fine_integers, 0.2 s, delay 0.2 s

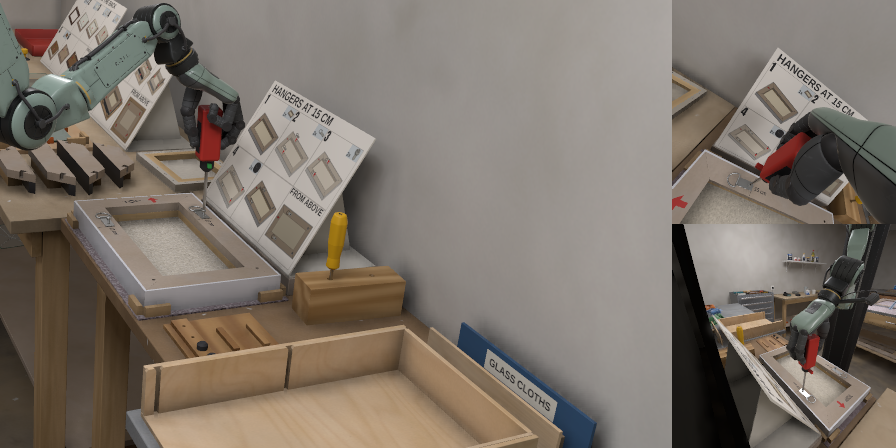R 689 43 207, 0 -1 -100, 91 -41 0, 35, tips 18 28 148, 30 82 150, 8 82 150, -14 52 68. Camera -582 -1372 783, 72 60 -36, 67 -73 12
68903,4322,20662,26318,17027,-77,3519,1843,2760,14838,2963,8186,14958,846,8192,15014,-1379,5203,6771

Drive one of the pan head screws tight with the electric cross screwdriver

68892,4244,20135,26329,17042,-142,2041,2200,6952,13253,2754,6071,14264,737,6042,14182,-1378,5211,6772
